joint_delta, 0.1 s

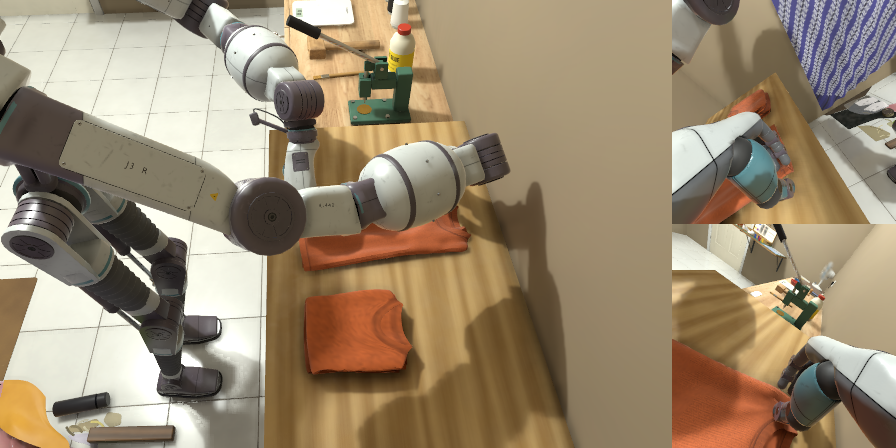R joints 61 9 -51 44 79 -72 -76, 779 23 30, 0 0 -100, -5 100 0, 23, tips 21 36 153, 30 80 155, 6 79 155. L joints 38 38 -61 111 63 -60 -32, 452 -10 29, 1 0 -100, -5 100 0, 23, tips 21 -36 153, 30 -79 154, 6 -79 154. Torso joints 568. Base. Camera 486 -731 922, 4 60 -80, 100 -7 0

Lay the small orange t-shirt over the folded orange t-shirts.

R506501480500516509504499t500500500i499501499m500500500 L499505501502503501497501t500500500m500500500 B500500500
